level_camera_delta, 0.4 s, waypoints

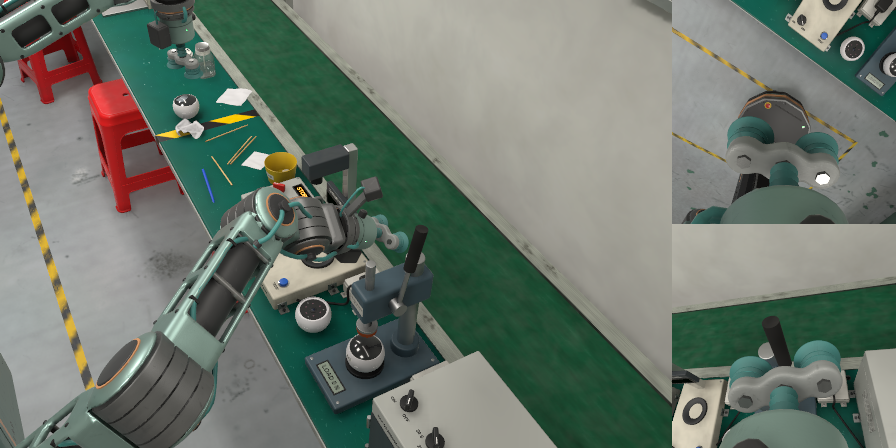R 90 736 759, 69 53 50, 59 -1 -81, 40. L -255 617 1039, 1 100 0, 73 -1 -68, 40. Camera 1192, 1 69 73, 100 -1 0

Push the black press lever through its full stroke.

R565512562501500499500 L500500501500500500500
